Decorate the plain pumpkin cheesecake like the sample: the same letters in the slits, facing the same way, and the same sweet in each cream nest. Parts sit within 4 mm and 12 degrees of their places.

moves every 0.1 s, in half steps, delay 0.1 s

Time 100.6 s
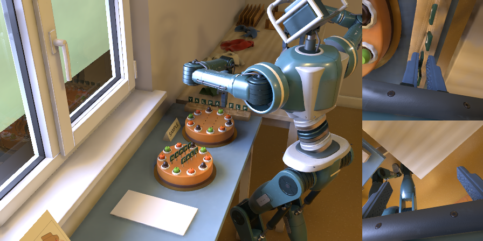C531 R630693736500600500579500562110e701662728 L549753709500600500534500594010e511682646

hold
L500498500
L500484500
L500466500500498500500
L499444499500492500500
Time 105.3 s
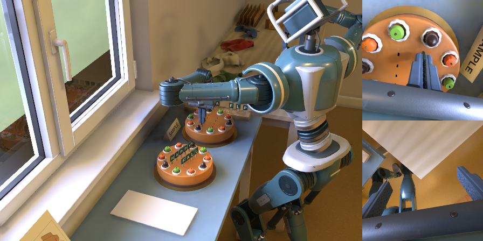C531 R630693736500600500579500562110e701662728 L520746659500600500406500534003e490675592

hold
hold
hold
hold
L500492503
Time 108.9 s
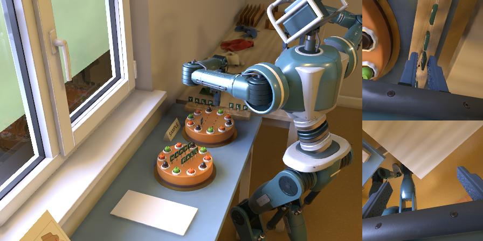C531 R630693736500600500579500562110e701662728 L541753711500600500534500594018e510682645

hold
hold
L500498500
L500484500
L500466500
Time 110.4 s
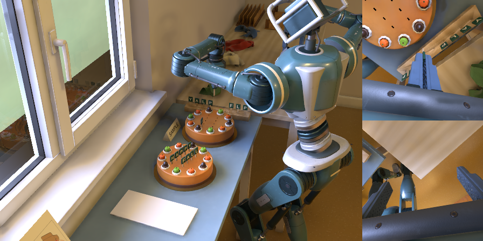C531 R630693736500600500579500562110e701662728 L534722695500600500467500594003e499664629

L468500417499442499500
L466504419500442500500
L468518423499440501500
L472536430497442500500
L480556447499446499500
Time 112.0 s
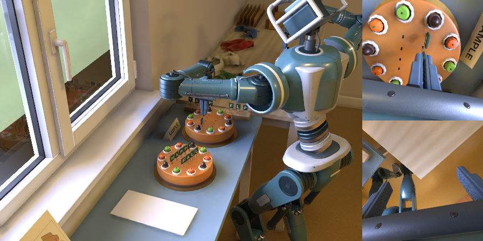C531 R630693736500600500579500562110e701662728 L523739665500600500406500533003e490672599

L500512500
L500512500
L500510500
L500510500
L500512500
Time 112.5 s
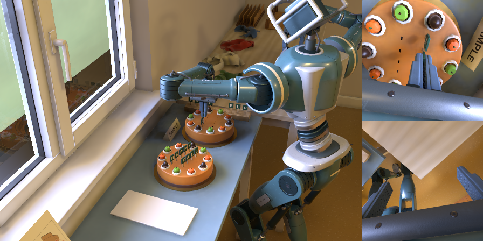C531 R630693736500600500579500562110e701662728 L522742665500600500405500533003e490673599

L500512500
L500512500
L500512500
L500510500
hold
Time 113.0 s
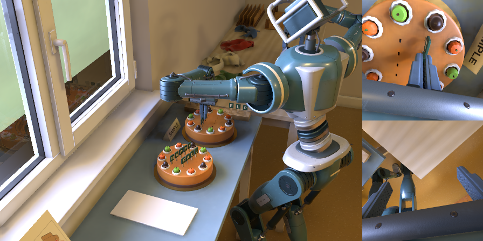C531 R630693736500600500579500562110e701662728 L522745665500600500405500533003e490674599

L500502500
hold
hold
L500502500500500500512
hold
L500500500
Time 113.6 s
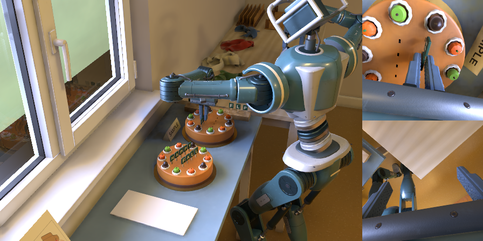C531 R630693736500600500579500562110e701662728 L522746665500600500406500533014e490675599

hold
L500496500
L501482504
L503468511500502500500
L508460531500512500503
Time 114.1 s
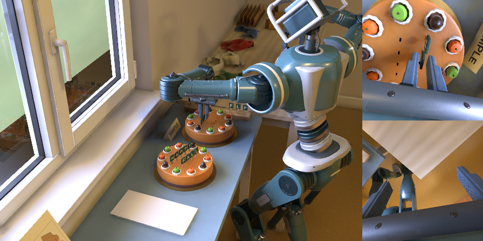C531 R630693736500600500579500562110e701662728 L523744665500600500406500533015e490674599

L510460548500524500500
L512470555500540500500
L512482555500552500500
L513490557500556500500
L513494557500556500500e516492557
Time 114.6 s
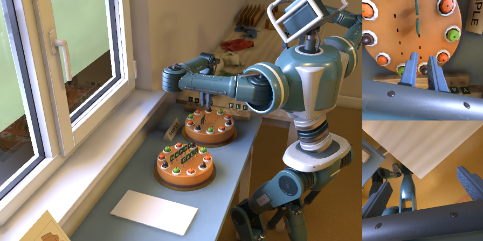C531 R630693736500600500579500562110e701662728 L526736680500600500425500566018e493671614

L512498555501554501500
L510498557501556501500
L513500557500556500500
L514500558500556500500
L511502558501556501500
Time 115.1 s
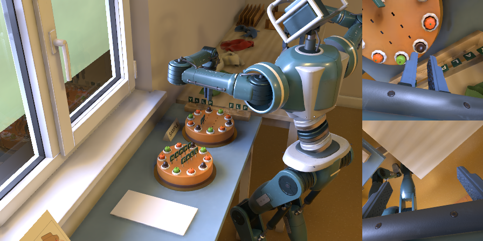C531 R630693736500600500579500562110e701662728 L529735694500600500463501593018e497670626

L512506555501556501500
L512510555500556500500
L513516554500556500500
L512526550503556500500
L509536541503550500500
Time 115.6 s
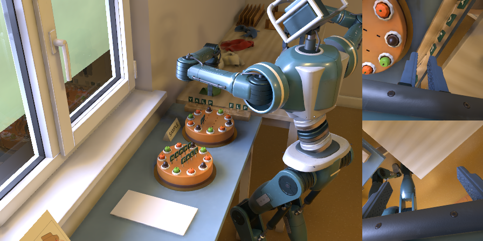C531 R630693736500600500579500562110e701662728 L532738709500600499514500599018e505673639

L504540527500530500500
L501534513500512500500
L501518504
L501504501
L500500500501500501500
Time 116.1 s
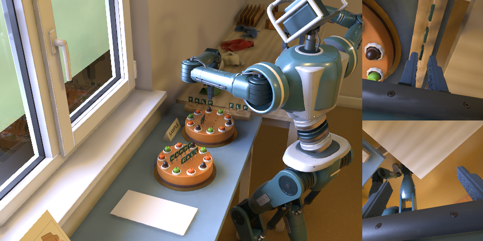C531 R630693736500600500579500562110e701662728 L533746714500600500533500594018e509678645

hold
hold
L500516500
L499532501
L500538500
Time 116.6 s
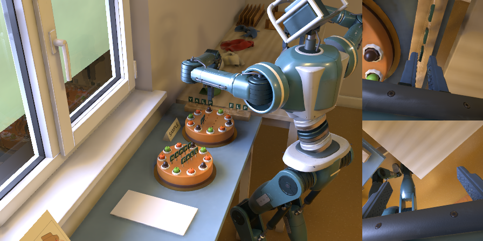C531 R630693736500600500579500562110e701662728 L533748714500600500533500594018e509678645

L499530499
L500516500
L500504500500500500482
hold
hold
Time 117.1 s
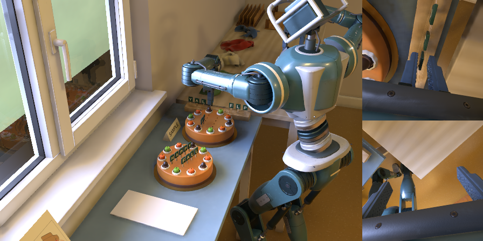C531 R630693736500600500579500562110e701662728 L533753714500600500534500594008e510682645

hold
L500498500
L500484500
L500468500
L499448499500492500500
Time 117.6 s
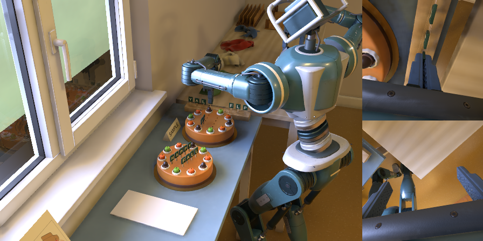C531 R630693736500600500579500562110e701662728 L533751714500600500534500594003e509681645

L499432496499482499500
L499422490499466499500
L498422483500450500500
L494428470500442500500e479452470
L491436456499442499500
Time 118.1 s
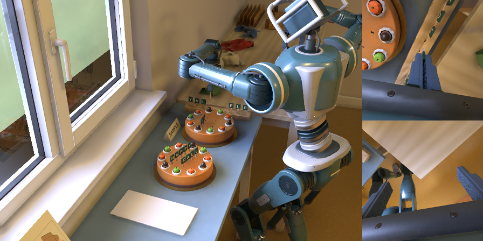C531 R630693736500600500579500562110e701662728 L532732711500600500504500600003e507672642

L489450442499442499500
L487464432500442500500
L486478425500442500500
L486490422499442499500
L485500420499440499500
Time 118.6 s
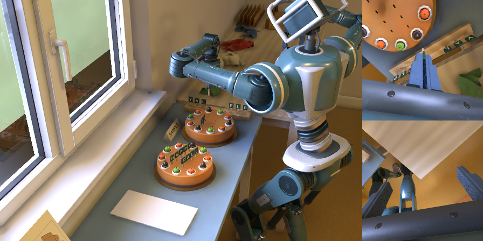C531 R630693736500600500579500562110e701662728 L528721692500600501447499585003e497663624

L485508420499440499500
L485522426499442499500
L486536433497442500500
L491554450497446500500
L495568469500450500500
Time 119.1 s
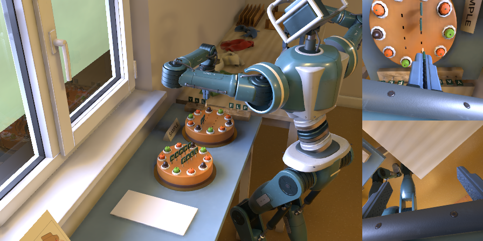C531 R630693736500600500579500562110e701662728 L525727674500600500413500550003e492665609

L497562486500470500500
L499544496500488500500e499512499
L500522500
hold
hold
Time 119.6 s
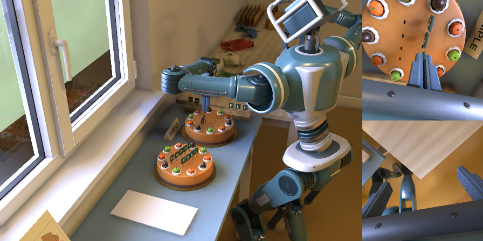C531 R630693736500600500579500562110e701662728 L525739671500600500405500533003e491670606

L500500500
hold
L500502500
L499506499
L499510499
L500512500
L500512500
L500510500
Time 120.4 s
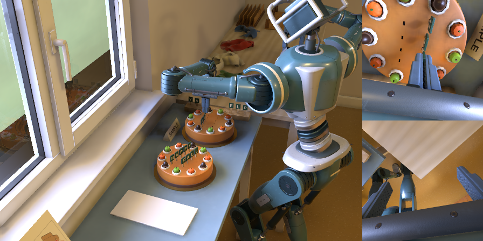C531 R630693736500600500579500562110e701662728 L525741671500600500406500533003e491671606

L500510500
L500512500
L500512500
L500512500
L500512500
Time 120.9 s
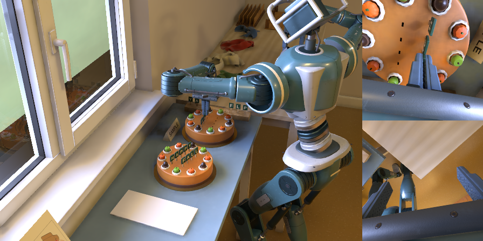C531 R630693736500600500579500562110e701662728 L525744671500600500406500533003e491673606

L500510500
L500508500
hold
hold
L500502500500500500512
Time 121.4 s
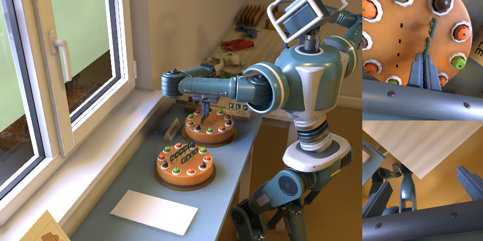C531 R630693736500600500579500562110e701662728 L525746671500600500406500533003e491674607

hold
hold
hold
L501496501
L503482503
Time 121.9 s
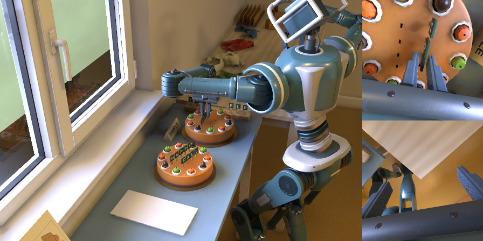C531 R630693736500600500579500562110e701662728 L525746671500600500406500533015e491674607

L508468506500502500500
L527458516500510500503
L545458526500522500500
L554468531500538500500
L556482532500550500500
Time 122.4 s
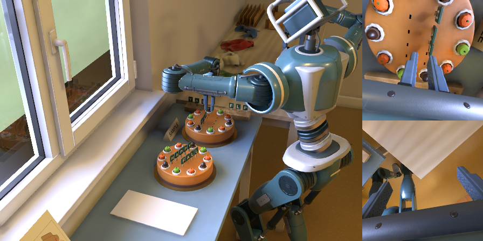C531 R630693736500600500579500562110e701662728 L530738675500600500409500540018e492671612

L554492531500556500500e520492558
L556494532500556500500e523490558
L556496532500556500500
L556500532500556500500
L557500534500556500500
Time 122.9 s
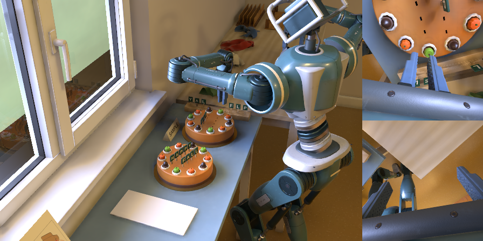C531 R630693736500600500579500562110e701662728 L545735683500600500439500579018e498669627

L557500534500556500500
L556502532501556499500
L556504532501556499500
L556508532500556500500
L553516532500556500500
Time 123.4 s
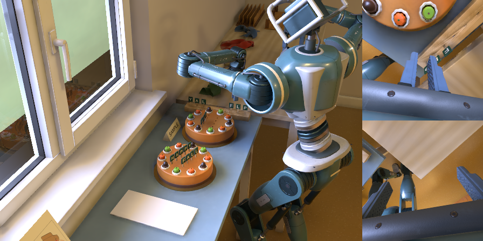C531 R630693736500600500579500562110e701662728 L562736693500600500493500600018e509670645

L547528529501554499500
L542538524501548499500
L528540515500532500500
L514534509501514501500
L504520504
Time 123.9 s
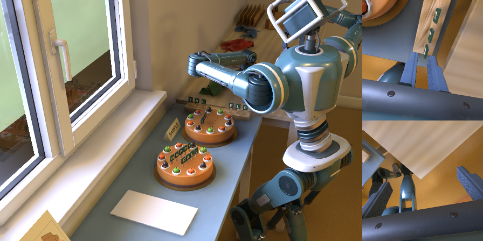C531 R630693736500600500579500562110e701662728 L572743699500600499532500595018e516675652

hold
hold
hold
L500516500
L499532501
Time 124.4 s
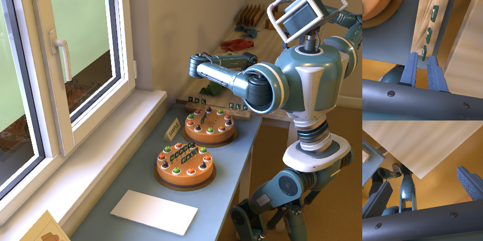C531 R630693736500600500579500562110e701662728 L573746700500600500534500594018e517676653

L499536501
L501528501
L501516499
L500504500500500500482
hold
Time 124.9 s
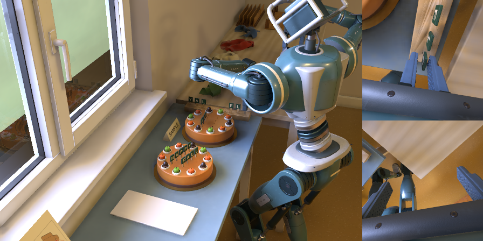C531 R630693736500600500579500562110e701662728 L573753700500600500534500594014e517680653

hold
hold
L500498500
L500484500
L500468500
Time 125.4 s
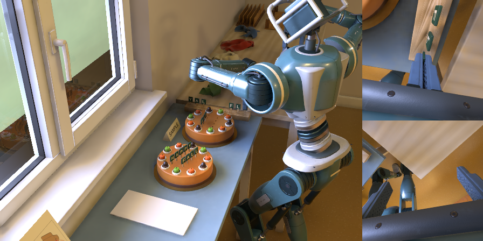C531 R630693736500600500579500562110e701662728 L573753700500600500534500594003e517680653

L499446499500492500500
L497430497500482500500
L489418494499466499500e490450490
Re500500500 L479416490499450499500
L464424482499444499500
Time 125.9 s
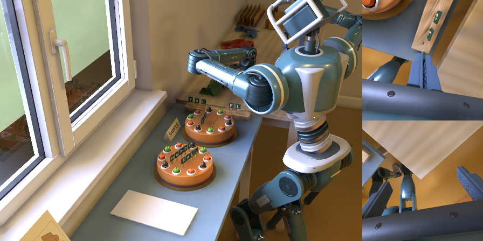C531 R630694736500600500579500562110e701662729 L571735699500600500515500599003e515671651

L448434475500442500500
L436456467499442501500
L427470464499442501500
L420486463499442499500
L419496461500442500500
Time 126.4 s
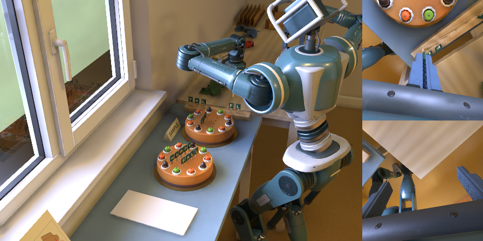C531 R630693736500600500579500562110e701662728 L555722691500600500461500592003e505662639

L417500460500442500500
L420504463500442500500
L422518464499442501500
L430534467499444501500
L447556473500446500500
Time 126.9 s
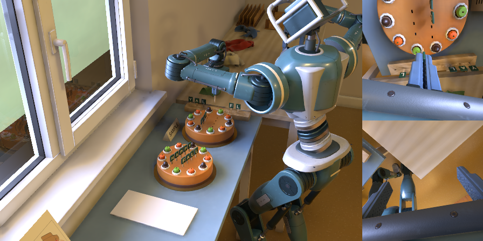C531 R630693736500600500579500562110e701662728 L533724681500600500419500559003e495663619

L465570484500452500500
L482562493500470500500
L494544497
L500524500
L501508501500500500500
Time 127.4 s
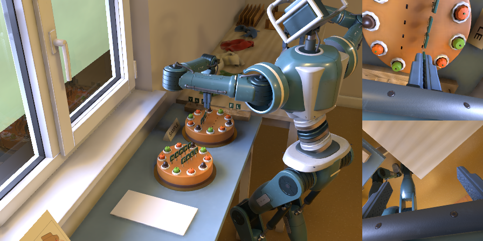C531 R630693736500600500579500562110e701662728 L527739678500600500406500533003e492670613

hold
hold
L500502500
L500504500
L499508499
L499510499
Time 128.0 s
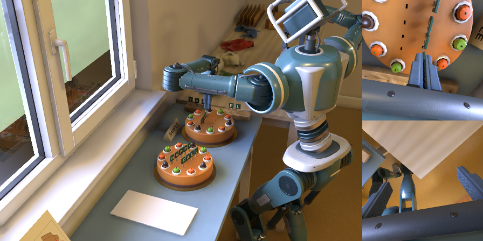C531 R630693736500600500579500562110e701662728 L527739678500600500405500533003e492671613

L500510500
L500510500
L500512500
L500512500
L500512500
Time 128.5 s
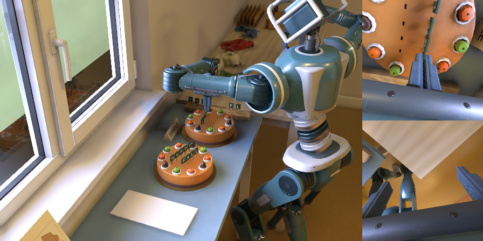C531 R630693736500600500579500562110e701662728 L527742678500600500406500533003e492672613

L500512500
L500512500
L500510500
L500510500
hold
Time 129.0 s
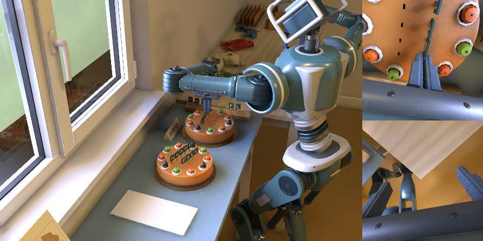C531 R630693736500600500579500562110e701662728 L527746678500600500406500533003e493674613

hold
L500500500500500500512
hold
hold
hold
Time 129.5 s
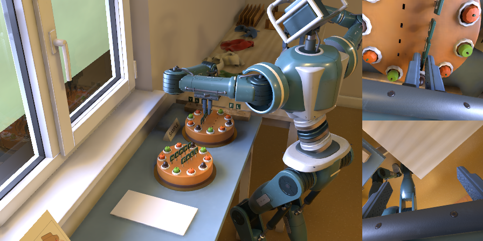C531 R630693736500600500579500562110e701662728 L527746678500600500405500533014e493674613

hold
L500490503
L497474506
L493462518500508500503
L485458536500518500500
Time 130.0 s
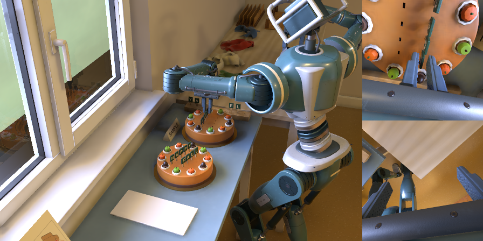C531 R630693736500600500579500562110e701662728 L526743679500600500406500533015e493672614

L481466549500532500500
L480476552500546500500e512484536
L480486552500554500500
L479492553501556501500
L479498553501556501500
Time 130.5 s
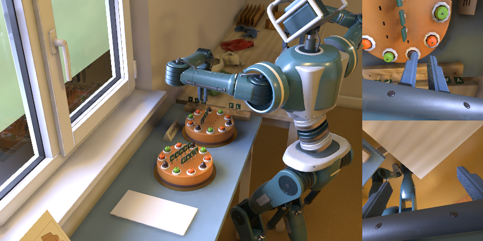C531 R630693736500600500579500562110e701661728 L522736690501600500421501562018e495669622

L479498553501556501500
L480498552500556500500
L480500552500556500500
L479502553501556501500
L478504552501556501500
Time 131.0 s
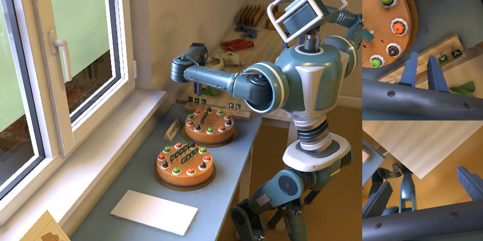C531 R630693736500600500579500562110e701661728 L516735705501600499463501593018e500671633

L479508550501556501500
L480512552501556501500
L482522548501556501500
L483532543500556500500
L487538532500542500500
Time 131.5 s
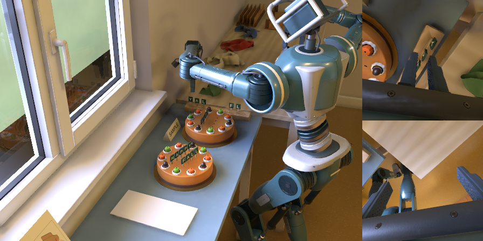C531 R630693736500600500579500562110e701661728 L511738718500600500514500599018e509674644

L493536518501520501500
L496526507501506501500
hold
hold
hold
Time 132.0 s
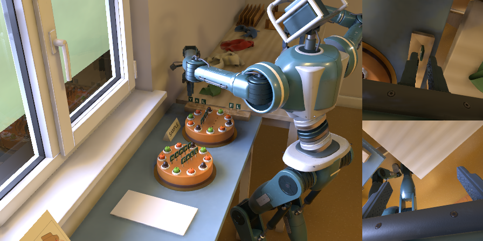C531 R630693736500600500579500562110e701661728 L509746723500600500533500594018e514679649

hold
L500502500
L500518497
L500534494
L499536496
L499528499
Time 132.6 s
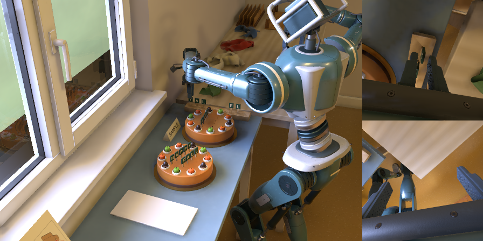C531 R630693736500600500579500562110e701661728 L509750722500600500533500594018e514681649

L500516500
L503506500500500500482
hold
L500500500
hold
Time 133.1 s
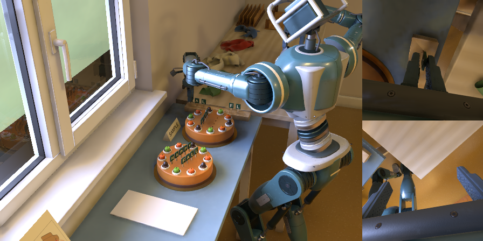C531 R630693736500600500579500562110e701661728 L509753722500600500533500594008e514683649

L500498500
L500484500
L500466500
L500446500500492500500
L502432496500482500500
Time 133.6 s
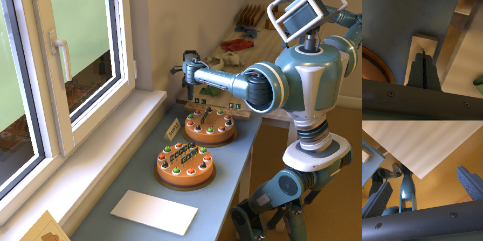C531 R630693736500600500579500562110e701661728 L509750722500600500533500594003e513681649

L504424490500466500500
L507422485500450500500
L515428472499442499500
L522436459499442499500
L528450448499442499500
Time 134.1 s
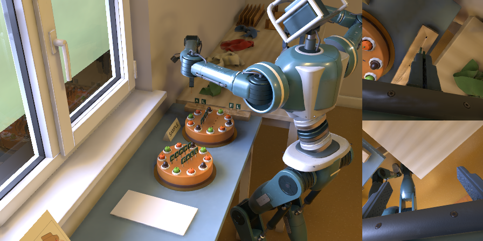C531 R630693736500600500579500562110e701661728 L510731719500600500498500600003e508671644

L531464440499442499500e469468450
L535478433499442499500
L537490429500442500500
L538500427499440499500
L537508429499440499500
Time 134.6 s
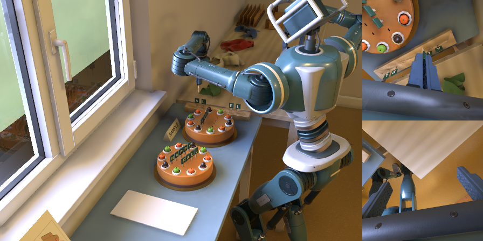C531 R630693736500600500579500562110e701662728 L519722702499600500448499585003e500664630

L535522433499440499500
L534538440499442499500
L525556454499444499500
L516568471500450500500
L507560487500468500500
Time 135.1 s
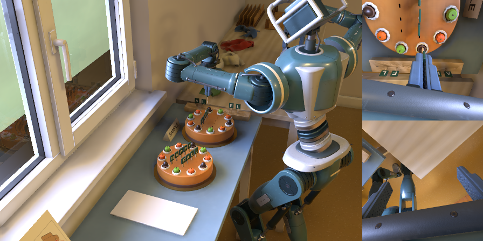C531 R630693736500600500579500562110e701662728 L528729686500600500411500546003e495665620

L502544496
L500524500
hold
hold
L500500500
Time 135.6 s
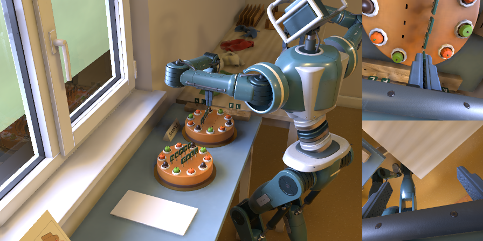C531 R630693736500600500579500562110e701662728 L529739684500600500406500533003e494670620

hold
L500502500
L501506501
L501510501500498500500
L500512500e500496500
L499512499e500498500
L500510500
